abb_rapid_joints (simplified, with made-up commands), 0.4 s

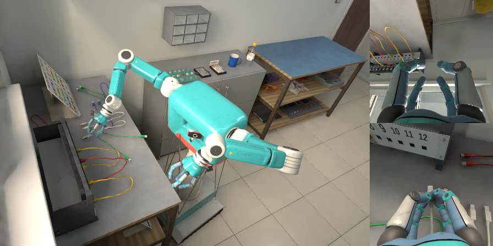R joints 93 91 -106 124 35 -37 -145, 531 -362 68, 73 9 -68, -39 -76 -52, 3, tips 0 -2 120, 6 0 122, 0 14 122, -16 0 122. L joints 150 90 -118 114 111 -62 -16, 479 292 324, 54 -21 -82, -31 85 -42, 36, tips 0 25 123, 25 0 123, 0 -25 123, -25 0 123. Torso joints 293. Base. Camera 944 706 1164, -56 -51 -66, -76 64 14
T_ROB_R: MoveAbsJ [92.9,90.8,-105.5,123.7,35.4,-36.8,-144.8], v10, fine, tool0;
T_ROB_R: g_MoveTo 2.6;
T_ROB_R: Set_thumb [0.0,-2.0,119.8];
T_ROB_R: Set_index [6.3,0.0,122.4];
T_ROB_R: Set_middle [0.0,14.0,122.0];
T_ROB_R: Set_ring [-16.5,0.0,122.4];
T_ROB_L: MoveAbsJ [149.7,90.1,-117.8,114.0,111.1,-62.2,-16.4], v10, fine, tool0;
T_ROB_L: g_MoveTo 36.1;
T_ROB_L: Set_thumb [0.0,24.6,123.4];
T_ROB_L: Set_index [24.6,0.0,123.0];
T_ROB_L: Set_middle [0.0,-24.9,123.0];
T_ROB_L: Set_ring [-24.9,0.0,123.4];
Set_torso [292.9];
Set_base [0.0,0.0,0.0];

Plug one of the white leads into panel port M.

T_ROB_R: MoveAbsJ [94.0,92.1,-104.8,125.4,35.5,-38.7,-144.6], v20, fine, tool0;
T_ROB_R: g_MoveTo 0.0;
T_ROB_R: Set_thumb [0.0,11.2,110.6];
T_ROB_R: Set_index [-20.0,0.0,102.2];
T_ROB_R: Set_middle [0.0,-11.1,105.0];
T_ROB_R: Set_ring [10.6,0.0,105.3];
T_ROB_L: MoveAbsJ [149.7,90.2,-117.8,114.1,111.1,-62.2,-16.4], v10, fine, tool0;
T_ROB_L: g_MoveTo 36.8;
T_ROB_L: Set_index [24.7,0.0,123.0];
T_ROB_L: Set_middle [0.0,-25.0,122.9];
T_ROB_L: Set_ring [-25.0,0.0,123.3];
Set_base [0.2,0.0,0.0];
